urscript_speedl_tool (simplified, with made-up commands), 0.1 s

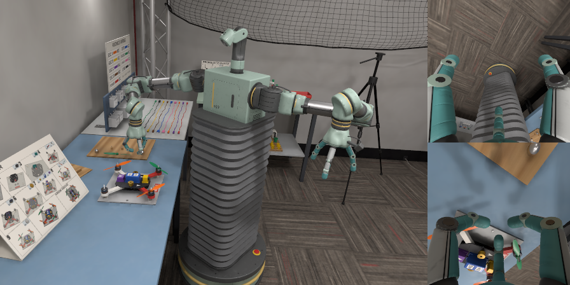R -345 719 1430, 0 100 0, 100 0 0, 33, tips 0 -25 132, 22 13 133, -21 12 132. L 452 506 983, 0 100 0, -53 0 -85, 142, tips 0 82 147, 71 -41 147, -71 -41 147. Base. Camera 810, 3 41 91, 100 -6 0

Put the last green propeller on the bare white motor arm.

right: speedl(in_tool([0.181, -0.163, 0.039, -0.01, 0.00, -0.71]), a=5)
right: rq_move(195)
right: set_thumb([0.000, 0.000, 0.000])
right: set_index([0.000, 0.000, 0.000])
right: set_middle([0.000, 0.000, 0.000])
left: speedl(in_tool([0.000, 0.000, 0.000, 0.00, 0.00, 0.00]), a=5)
left: rq_move(0)
left: set_thumb([0.000, 0.000, 0.000])
left: set_index([0.000, 0.000, 0.000])
left: set_middle([0.000, 0.000, 0.000])
set_base([0.000, 0.000, 0.00])
